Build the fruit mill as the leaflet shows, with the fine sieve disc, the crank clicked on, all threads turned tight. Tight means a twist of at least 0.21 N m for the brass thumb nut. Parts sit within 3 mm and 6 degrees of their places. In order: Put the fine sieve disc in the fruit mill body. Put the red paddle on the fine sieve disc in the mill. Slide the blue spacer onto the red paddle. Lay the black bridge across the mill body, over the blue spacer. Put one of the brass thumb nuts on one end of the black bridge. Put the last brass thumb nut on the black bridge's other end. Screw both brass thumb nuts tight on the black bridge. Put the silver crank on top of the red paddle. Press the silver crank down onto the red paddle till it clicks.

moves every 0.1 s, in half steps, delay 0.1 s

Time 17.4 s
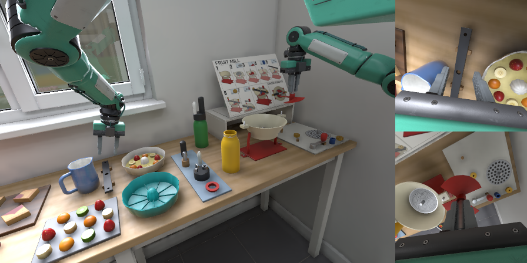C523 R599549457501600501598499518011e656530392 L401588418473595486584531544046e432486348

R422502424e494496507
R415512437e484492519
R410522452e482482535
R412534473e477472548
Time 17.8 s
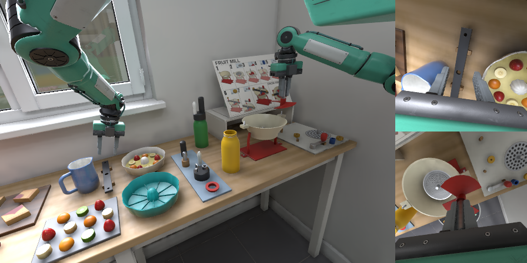C523 R581551443501600500598499518011e655528396 L401588417473595486584530544046e432486348

R418540491e473470551
R438536501e469480538
R462524504e472492519
R483510503
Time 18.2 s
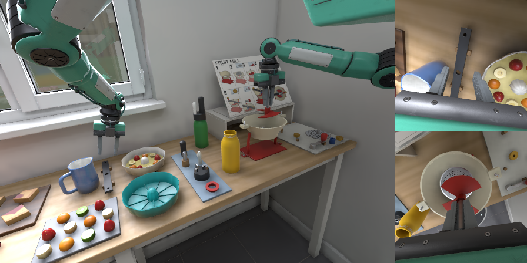C523 R568559443500600500598500518011e649524403 L401588418473595486584530544046e432486348

hold
hold
hold
R502512500
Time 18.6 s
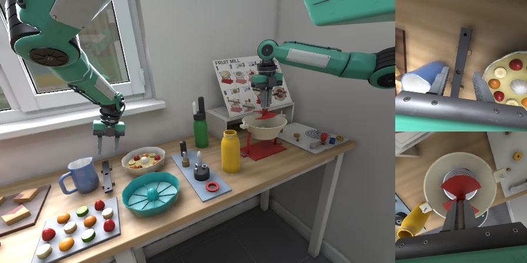C523 R567559443500600500598500518011e649524403 L401588418473595486584531544046e432486348

R502526500500502500500
R502542500
R502548500
R502542500
